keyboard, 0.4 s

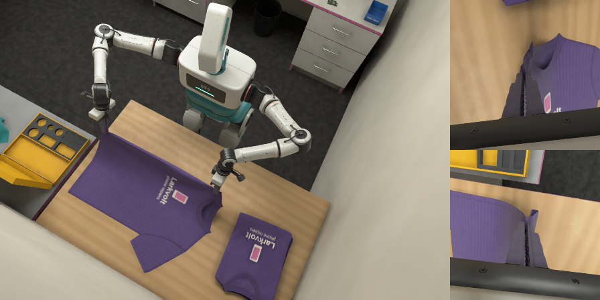R -465 1515 766, -13 97 -23, 46 26 85, 3. L 80 1514 476, -13 96 -23, -46 -26 -85, 5. Base. Camera 2456, 7 91 41, 100 -8 0

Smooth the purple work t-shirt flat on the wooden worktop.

R> d2 f24 w5 x3 L> d4 f24 w6 z2
